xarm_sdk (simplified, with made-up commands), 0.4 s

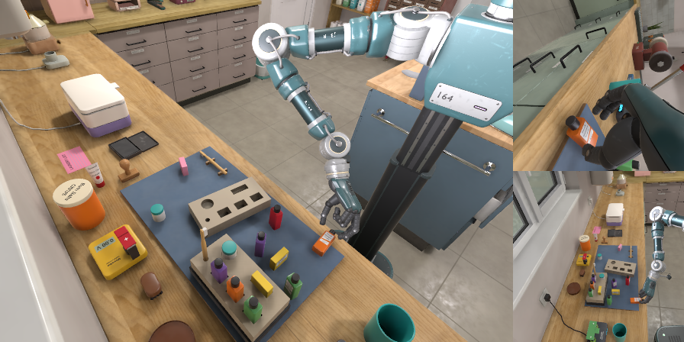R 383 -99 63, 55 -4 -83, 9 100 1, 46, tips 15 17 124, 24 77 126, 6 77 125, -10 40 66, -22 39 59. Camera 880 -25 696, -59 -41 -70, -61 79 6
arm.set_servo_cartesian([382.9, -99.2, 63.2, 179.4, 33.8, 174.3])
arm.set_gripper_position(404)
arm.move_thumb(14.9, 16.6, 124.3)
arm.move_index(23.5, 77.4, 125.8)
arm.move_middle(6.5, 77.0, 125.4)
arm.move_ring(-9.9, 40.0, 65.6)
arm.move_little(-21.6, 39.3, 59.3)

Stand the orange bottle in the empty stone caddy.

arm.set_servo_cartesian([382.9, -99.0, 58.6, 179.1, 34.5, 176.6])
arm.set_gripper_position(402)
arm.move_thumb(15.0, 16.4, 124.3)
arm.move_middle(6.7, 77.0, 126.1)
arm.move_ring(-9.9, 40.0, 65.4)
arm.move_little(-21.4, 39.4, 59.0)
